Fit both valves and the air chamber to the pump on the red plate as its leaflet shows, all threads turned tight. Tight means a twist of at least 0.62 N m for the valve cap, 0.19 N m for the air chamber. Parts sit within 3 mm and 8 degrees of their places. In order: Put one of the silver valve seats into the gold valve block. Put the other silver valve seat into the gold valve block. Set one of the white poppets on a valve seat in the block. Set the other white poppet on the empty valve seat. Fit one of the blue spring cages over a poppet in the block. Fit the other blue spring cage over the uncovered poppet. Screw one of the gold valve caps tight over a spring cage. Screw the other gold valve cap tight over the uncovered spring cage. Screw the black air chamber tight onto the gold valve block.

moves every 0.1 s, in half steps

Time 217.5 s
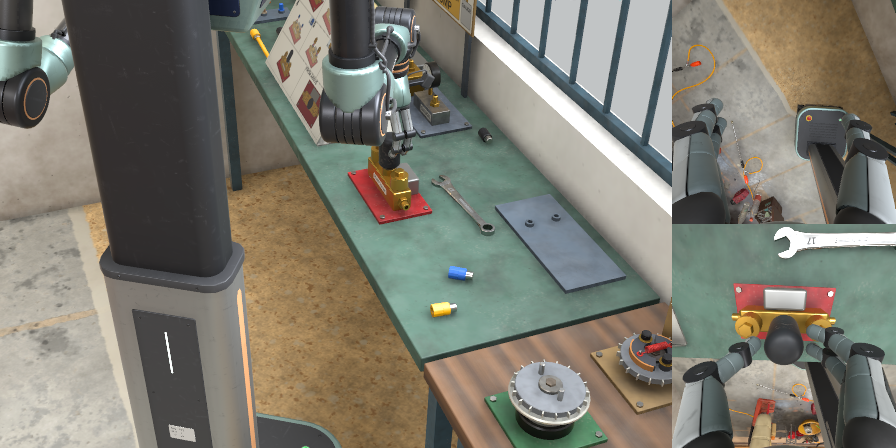C536 R530732634500600500542500409050t500465645i512532646m488533647e512673557 L402714655498597526597508476126t500575645i512426647m488426647e381668565

R500470497m500510500
R500454500
R501438498
R503422492
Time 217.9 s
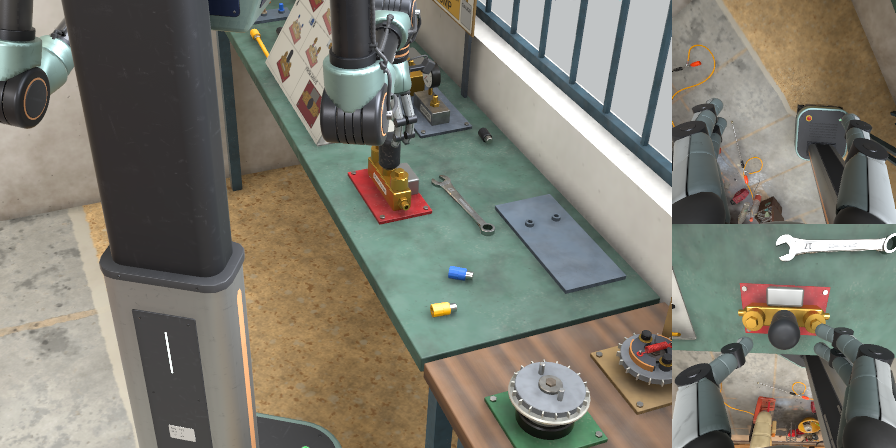C536 R530723634500600500542500409069t500456645i512542646m488542647e513673557 L402714655498597526597508476126t500575645i512426647m488426647e381668565

R506412482
R513422460
R520440440
R523468437
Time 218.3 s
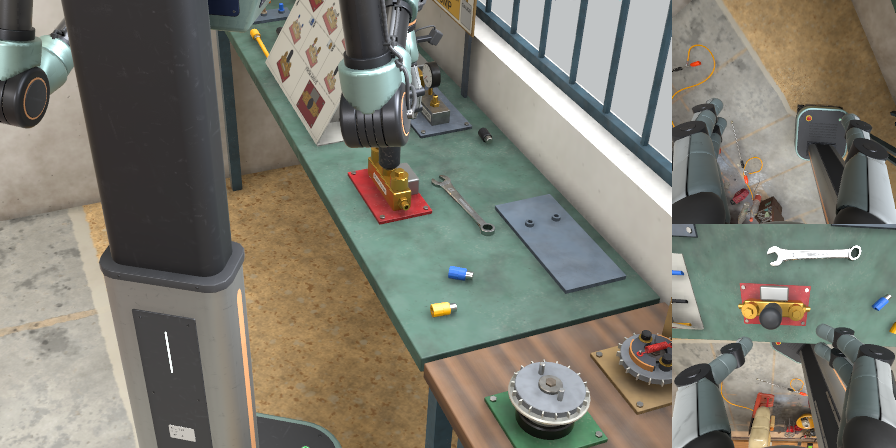C536 R533707627500600501542500409070t500456645i512543646m488543647e523672551 L402714656498597526597508476126t500575645i512426647m488426647e381668565

R521486446
R513494462
R506498479
hold
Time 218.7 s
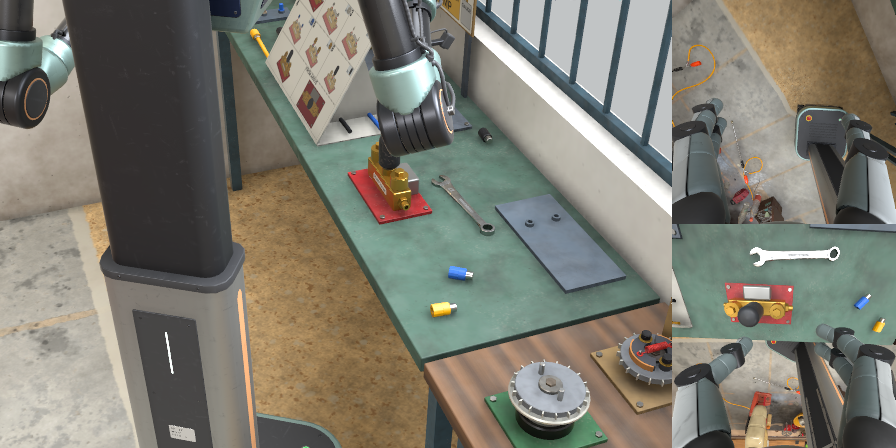C536 R536705618500600500542500409070t500456645i512543646m488543647e534667541 L402714655498597526597508476126t500575645i512426647m488426647e381668565

hold
hold
hold
hold
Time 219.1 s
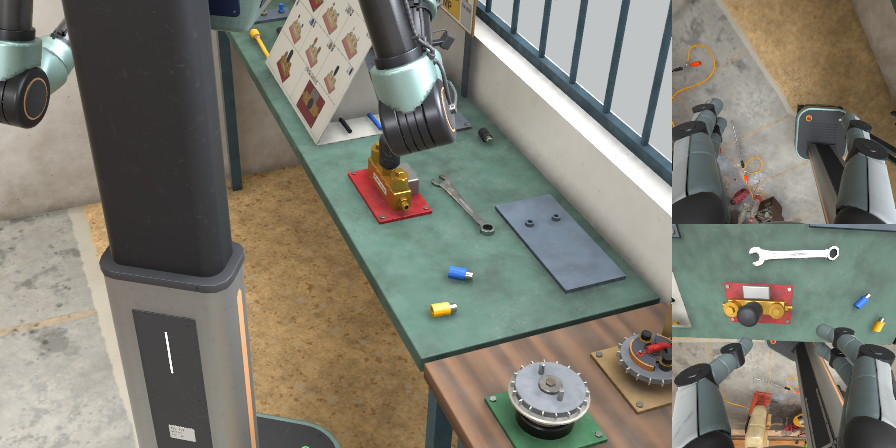C536 R536705618500600500542500409070t500456645i512543646m488543647e535667541 L402714655498597526597508476126t500575645i512426647m488426647e381668565

hold
hold
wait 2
R500498497
hold
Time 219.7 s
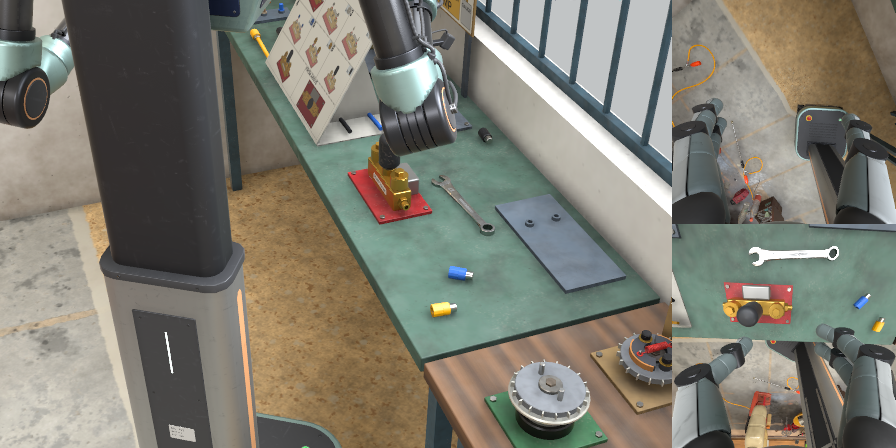C536 R536705618500600500542500409070t500456645i512543646m488543647e535667541 L402714655498597526597508476126t500575645i512426647m488426647e381668565

hold
hold
hold
hold
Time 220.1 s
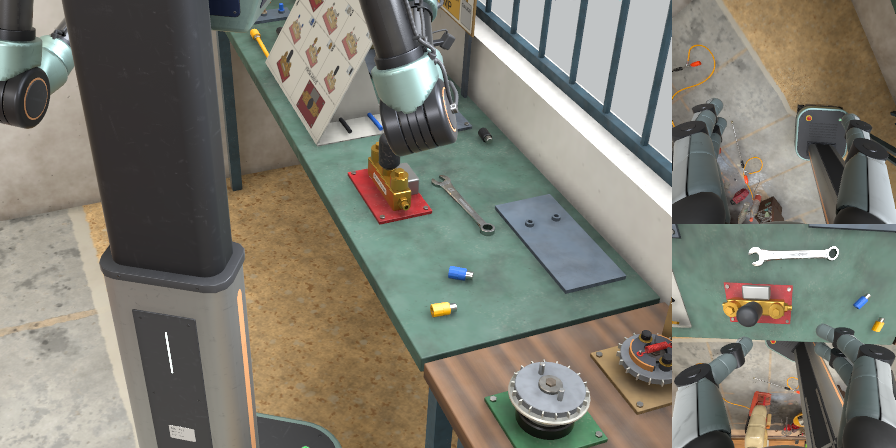C536 R536705618500600500542500409070t500456645i512543646m488543647e535666541 L402714655498597526597508476126t500575645i512426647m488426647e381668565

done
